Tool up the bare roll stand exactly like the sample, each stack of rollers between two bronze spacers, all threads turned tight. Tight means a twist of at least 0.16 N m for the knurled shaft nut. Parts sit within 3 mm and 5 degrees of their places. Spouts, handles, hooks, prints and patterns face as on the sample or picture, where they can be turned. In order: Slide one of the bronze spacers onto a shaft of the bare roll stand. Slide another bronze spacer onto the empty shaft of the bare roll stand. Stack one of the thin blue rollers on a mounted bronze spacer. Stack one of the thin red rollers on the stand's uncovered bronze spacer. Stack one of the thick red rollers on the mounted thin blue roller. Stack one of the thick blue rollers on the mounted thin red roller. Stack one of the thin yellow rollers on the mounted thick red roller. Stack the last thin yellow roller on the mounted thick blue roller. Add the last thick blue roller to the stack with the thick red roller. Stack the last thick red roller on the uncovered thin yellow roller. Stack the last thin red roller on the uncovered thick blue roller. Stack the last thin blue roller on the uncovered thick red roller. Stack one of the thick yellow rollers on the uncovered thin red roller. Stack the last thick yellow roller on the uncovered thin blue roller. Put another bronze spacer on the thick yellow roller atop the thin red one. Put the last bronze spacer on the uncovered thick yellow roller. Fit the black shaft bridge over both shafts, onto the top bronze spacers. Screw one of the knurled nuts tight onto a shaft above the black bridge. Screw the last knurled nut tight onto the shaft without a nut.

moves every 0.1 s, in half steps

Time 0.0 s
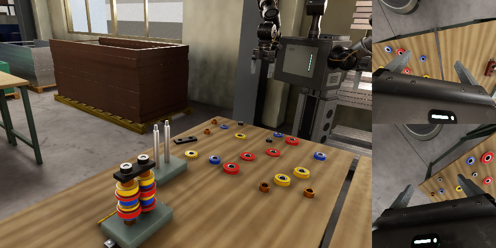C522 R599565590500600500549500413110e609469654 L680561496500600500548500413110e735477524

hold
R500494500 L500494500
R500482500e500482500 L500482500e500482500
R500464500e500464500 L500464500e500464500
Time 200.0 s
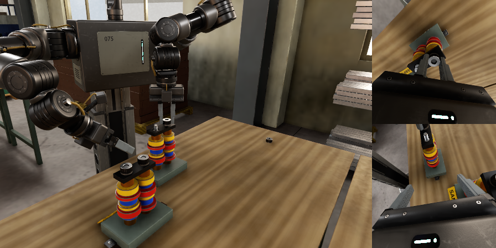C522 R454584418546567558578500438110e364520405 L486583459500600500600500509027e528492497

hold
L501500502500548500500
L501500502500598500500e491478505
L501500502500628500500
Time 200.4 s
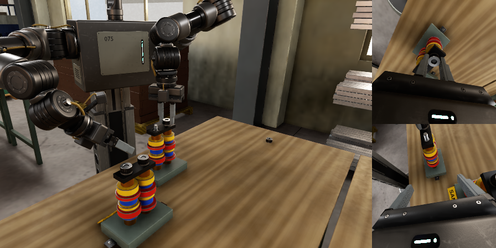C522 R454584418546567558578500438110e364521405 L486583459500600500595500469027e528490497

L503500501500628500500
L503500501500630500500e486476503
L503500501500632500500
L503500501499632498500
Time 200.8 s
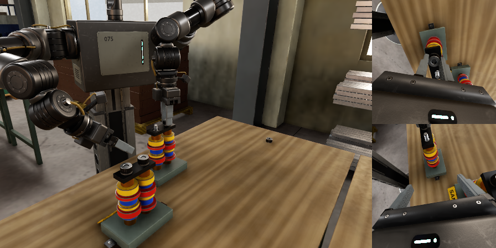C522 R454584418546567558578500438110e364521405 L486583459500600500538500408027e526486498

L503500501501630497500e481474504
L503500501501630497500
L503500501499628498500
L503500501499630498500e479474503
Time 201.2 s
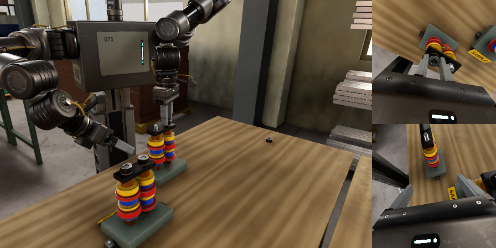C522 R454584418546567558578500438110e364521405 L486583459500600500455499411027e523482499

L503500501499632498500
L503500501499632498500
L503500501501630497500e476476502
L503500501501630497500
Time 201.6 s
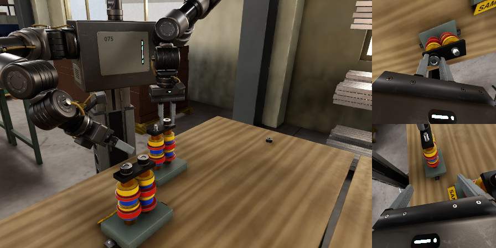C522 R454584418546567558578500438110e364521405 L486583459500600500403500477027e519477499

L503500501499630498500
L503500501499630498500
L503500501501628497500e487490501
L503500501501618497500
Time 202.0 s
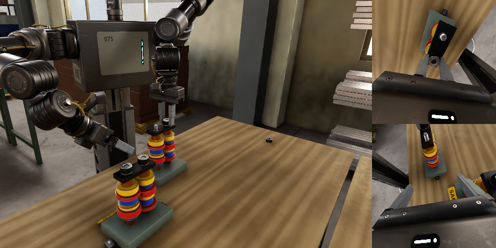C522 R454584418546567558578500438110e364521405 L486583459500600500419500559027e516474500

L503500501499602498500e496498500
L503500501499586498500e502502499
L503500501499574498500
L503500501499564498500
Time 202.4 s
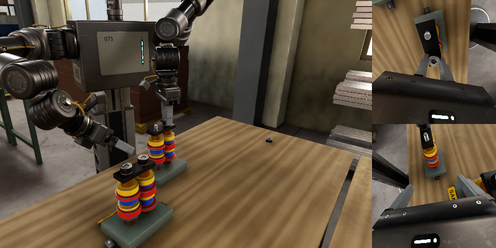C522 R454584418546567558578500438110e364520405 L486583459500600500461500592027e516474500

L500500500500552500500
L499500498500534500500
hold
hold
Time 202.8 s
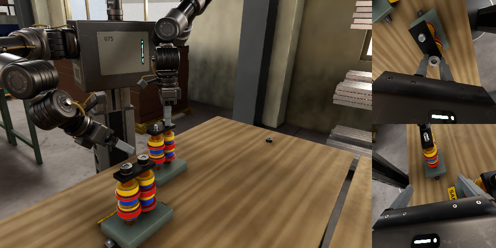C522 R454584418546567558578500438110e364521405 L486583459500600500480500598027e514473500

hold
L500500500500516500500e507504501
L500500500500530500500e513510499
L500500500500540500500
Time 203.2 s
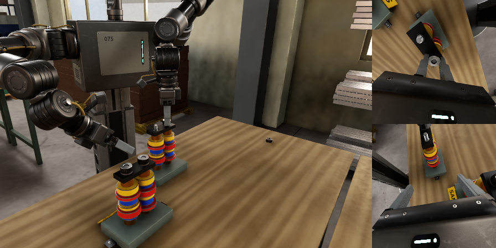C522 R454584418546567558578500438110e364521405 L486583459500600500491500600027e516474499

L500500500500538500500
L500500500500528500500
hold
hold
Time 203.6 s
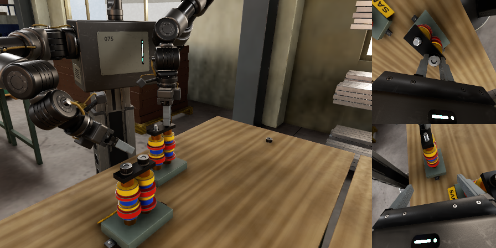C522 R454584418546567558578500438110e364521405 L486583459500600500505500600027e515474499

hold
L498500501500502500513
hold
hold
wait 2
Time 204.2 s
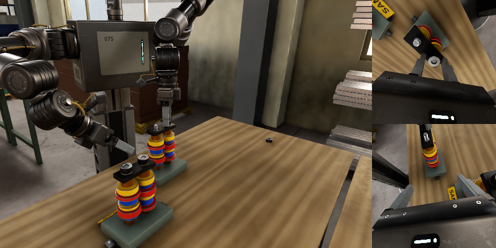C522 R454584418546567558578500438110e364521405 L486583459500600500506500600040e515474499

hold
L504490502
L509474504500494500500
L524460514500480500500
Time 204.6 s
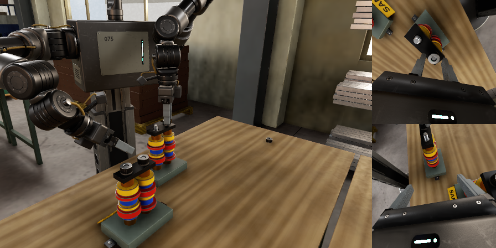C522 R454584418546567558578500438110e364521405 L487580459500600500504500600040e516473500

L548456528500458500500
L572464542500438500500
L587478547500428500500
L590494548500424500506
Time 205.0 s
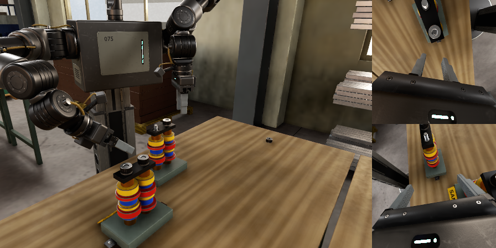C522 R454584419546567558578500438110e364521405 L500574467500600500464500593040e527469510

L587504547500426500500
L587510547500426500500e585526555
L585512548500426500500
L588516549500424500500e582538559
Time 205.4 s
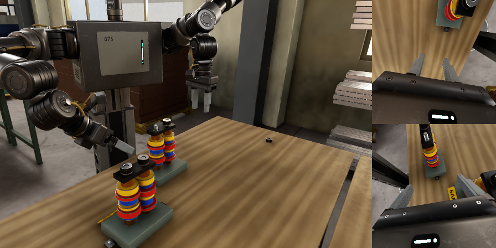C522 R454584418546567558578500438110e364521405 L517576476500600500423500564046e543473521

L588518549500424500500e576542560
L587520547500424500500
L584522546500426500500e566548564
L581524546502426499500e561550562
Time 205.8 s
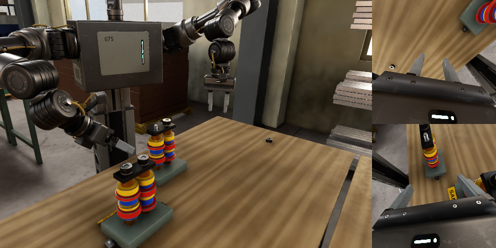C522 R454584418546567558578500438110e364521405 L534580485500600499402500518046e557481533

L581526546502426499500e554546562
L583528545500426500500e542536561
L584530546499426498500
L584532546500424500500e538546563
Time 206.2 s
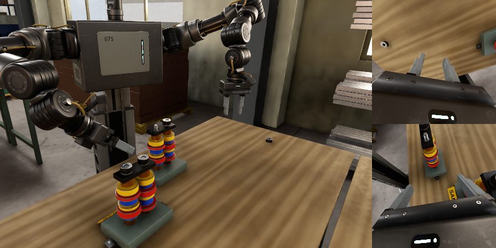C522 R454584418546567558578500438110e364521405 L550586494500600500405500469046e566489546

L583532545500424500500e536556560
L581534546500424500500
L581538546500426500500
L580540544500426500500
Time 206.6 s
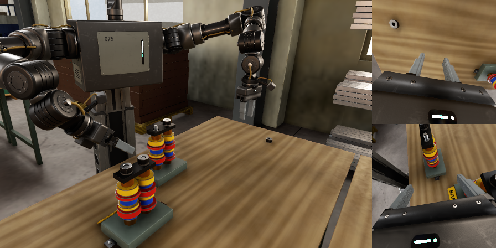C522 R454584418546567558578500438110e364521405 L566593503499600499432499426046e573498558

L580540544500426500500
L580542544501424497500
L580544544501426497500
L578548543500426500500e508532530
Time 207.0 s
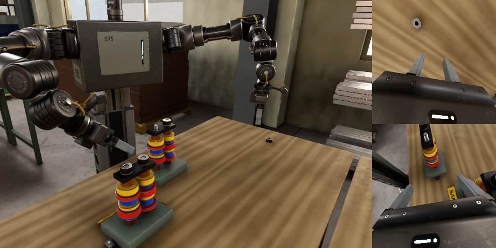C522 R454584418546567558578500438110e364521405 L581601511500600500477500403046e575506566

L579552542500426500500e508538526
L579560542500426500500e507550521
L574570541500430500500e507560517
L560570533499444498500
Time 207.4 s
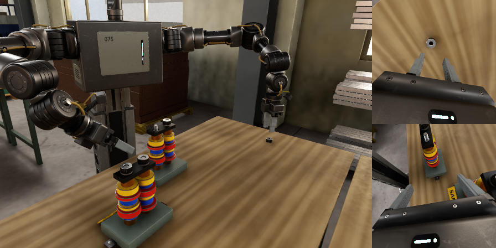C522 R454584418546567558578500438110e364521405 L596613519499600500525500403046e577515570

L540560521499464498500
L518540511499482498500
hold
hold
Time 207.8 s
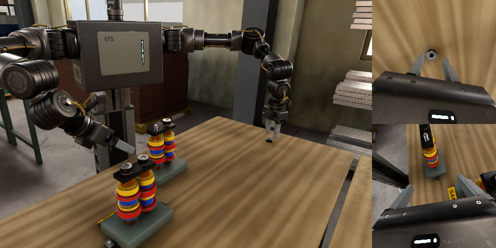C522 R454584418546567558578500438110e364521405 L600620521500600499537499407046e577521570

L499498498
hold
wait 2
L496510505502500499500
L494518510503498501500
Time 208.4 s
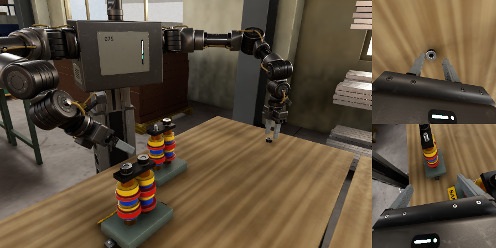C522 R454584418546567558578500438110e364521405 L600621521500600499536499407046e577521570

L494528510
L499530505
L498528501
L500520500
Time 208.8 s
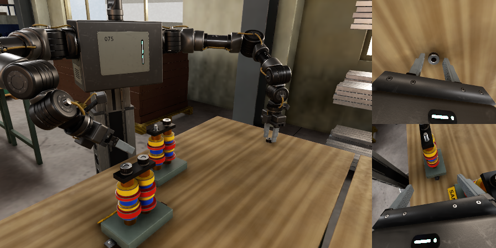C522 R454584419546567558578500438110e364521405 L599626523500600500537501407046e577524569

L500512500
hold
hold
L500498500499500498460
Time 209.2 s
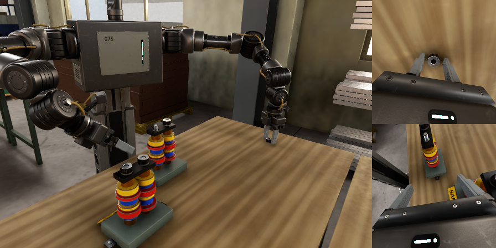C522 R454584418546567558578500438110e364521405 L599628522500600500537500407046e577525569

L500498500500500500460
L500500500500500500460
L500500500500500500463
hold
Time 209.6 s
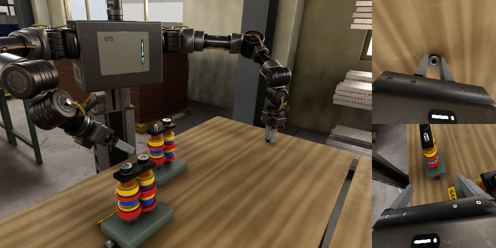C522 R454584418546567558578500438110e364521405 L599628522500600500537500407027e577525569

hold
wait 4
L496484498
L490464494
L471438482500498500500
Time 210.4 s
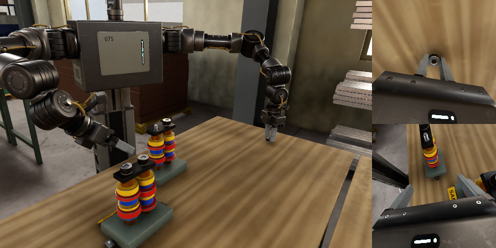C522 R454584418546567558578500438110e364521405 L598625522500600500537500407027e577524570

L448422470500496500500
L429418456500496500500e498454492
L418424450500496500500e496456477
L412432447501494502500
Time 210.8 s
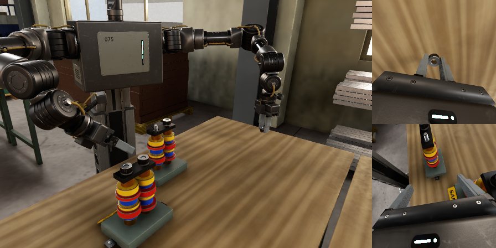C522 R454584419546567558578500438110e364521405 L586610515501600500539499408027e577516569

L411440445501494502500
L408444444501494502500e491466448
L407448442500494500500e485452437
L405448442500494500500e481446435
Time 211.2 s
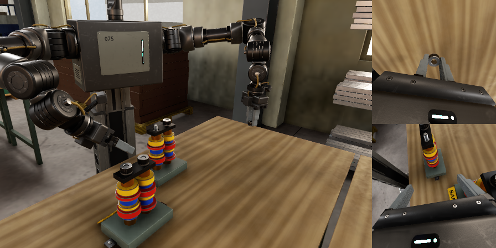C522 R454584419546567558578500438110e364520405 L569599504501600500543500410027e575509560

L403450443500494500500e475450429
L403452443501494502500e470450423
L405456442501494502500e464450421
L404458440501494502500e462456421
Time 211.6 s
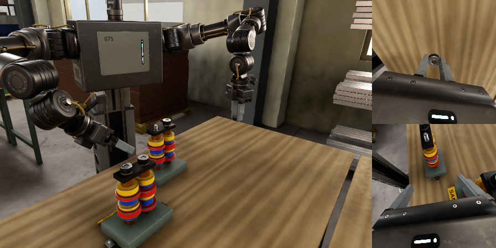C522 R454584418546567558578500438110e364520405 L550590493501600501547500412027e570498545

L402462441500494500500e460468422
L401462439498494501500e454470420
L401464439498494501500
L399466440e438464420
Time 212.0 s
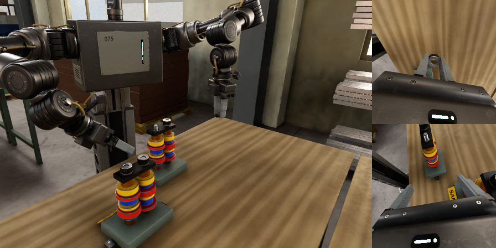C522 R454584418546567558578500438110e364520405 L531583481500600500551500414027e561492530

L399468440500494500500e427456420
L399472440500494500500e423464422
L398474438500494500500e425478425
L397478437501494502500e422486427
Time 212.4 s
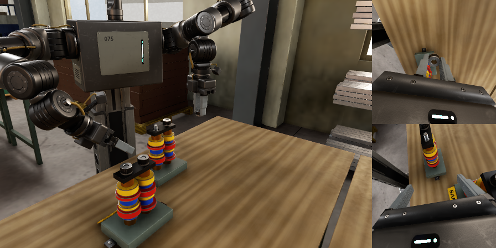C522 R454584418546567558578500438110e364521405 L512577469501600500554500416027e546486515

L400478437500494500500e419488431
L398482438498494501500e414492434
L398486438498494501500
L399494440498494501500
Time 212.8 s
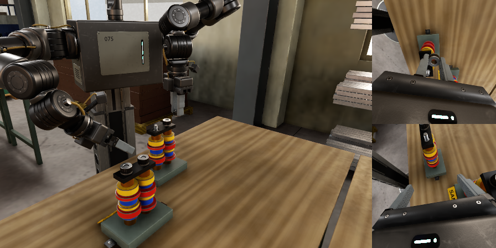C522 R454584418546567558578500438110e364521405 L492574457500600501557500418027e530484501

L405504442500494500500
L430518457
L457524474
L484518488
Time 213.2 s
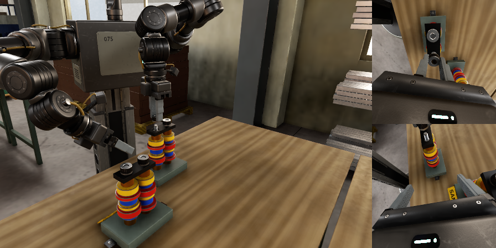C522 R454584418546567558578500438110e364521405 L477576448501600501560500420027e516487492

L496508498
hold
hold
hold
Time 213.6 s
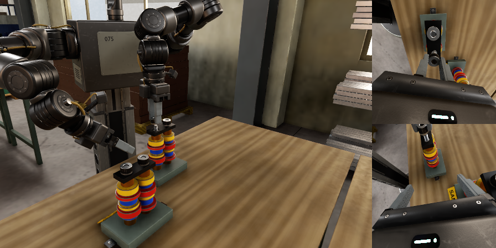C522 R454584419546567558578500438110e364521405 L477577448500600501560500420027e515488492

L501506502498498501500
L504512502
L504518502
L503518501
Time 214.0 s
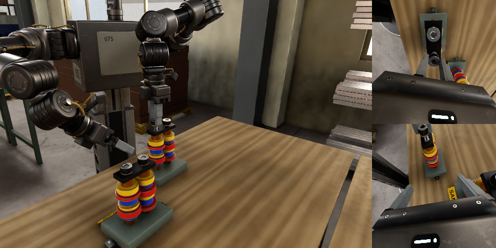C522 R454584418546567558578500438110e364521405 L477579448500600500560500420027e517490492

hold
L500504500
hold
hold
L500500500500548500500e490484503
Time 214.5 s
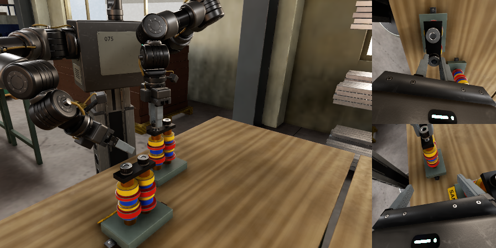C522 R454584418546567558578500438110e364521405 L477581448500600500560500420027e517491491

L500502500500594500500
L500502500499624498500
L500502500499628498500
L498502501500630500500e478468506
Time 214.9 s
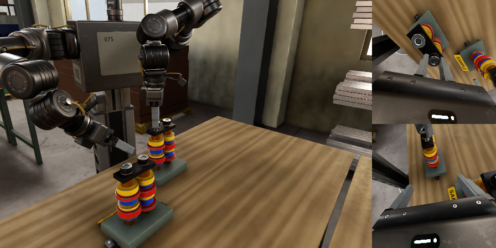C522 R454584418546567558578500438110e364521405 L477581448500600500494500400027e514486492

L498502501500626500500
L498502501500628500500
L498502501500630500500
L498502501500630500500
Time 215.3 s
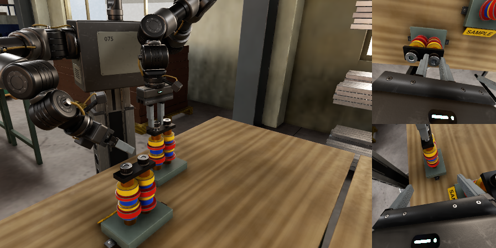C522 R454584418546567558578500438110e364521405 L477581448500600500421500439027e510481493

L499502503500628500500
L499502503500628500500e490488503
L499502503500626500500e500498500
L501502502500628500500e502502499
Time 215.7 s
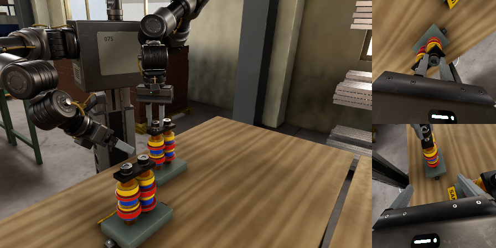C522 R454584418546567558578500438110e364520405 L477581448500600500402500519027e508478494

L501502502500626500500e500502500
L501502502500630500500e503502501
L501502502500628500500e500500500
L501502502500628500500e502502499
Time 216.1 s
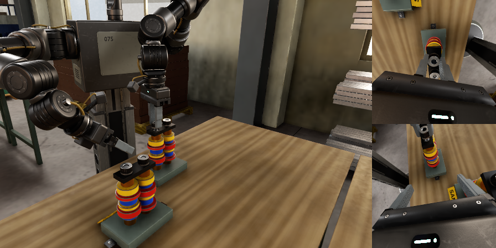C522 R454584418546567558578500438110e364521405 L477581448500600500450500587027e508478494

L501502502500628500500e500500500
L501502502500628500500e502502499
L501502502500628500500e502502499
L503502501500626500500e500500500
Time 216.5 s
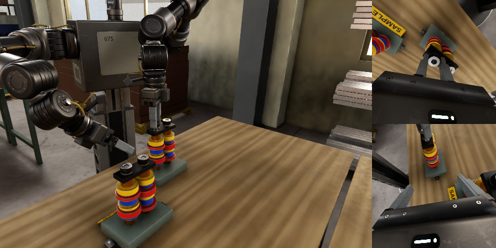C522 R454584418546567558578500438110e364520405 L477581448500600500533500594027e508478494

L503502501500618500510
L503502501500580500509
L502502499500536500500
hold
